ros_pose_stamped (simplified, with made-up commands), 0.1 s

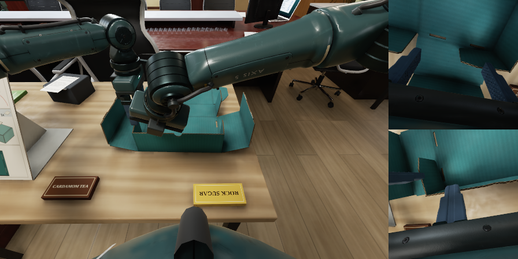R 423 98 99, 41 30 -86, -2 -94 -34, 0. L 519 168 86, -2 1 -100, -100 0 2, 96. Base. Head 0 44. Camera 111 0 396, 72 0 -69, 0 -100 0
right_pose: {position: {x: 0.4230, y: 0.0979, z: 0.0994}, orientation: {x: -0.963, y: 0.047, z: -0.207, w: 0.165}}
right_gripper: {position: 0.0000}
left_pose: {position: {x: 0.5190, y: 0.1683, z: 0.0860}, orientation: {x: 0.709, y: -0.705, z: -0.009, w: 0.002}}
left_gripper: {position: 0.0955}
base: {forward: 0.0000, left: 0.0000, turn_left: 0.000}
head: {pan: -0.002, tilt: 0.767}

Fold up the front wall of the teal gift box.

right_pose: {position: {x: 0.4229, y: 0.0979, z: 0.0894}, orientation: {x: -0.963, y: 0.049, z: -0.207, w: 0.165}}
left_pose: {position: {x: 0.5202, y: 0.1687, z: 0.0832}, orientation: {x: 0.710, y: -0.705, z: -0.005, w: -0.002}}
left_gripper: {position: 0.0952}
head: {pan: 0.000, tilt: 0.767}
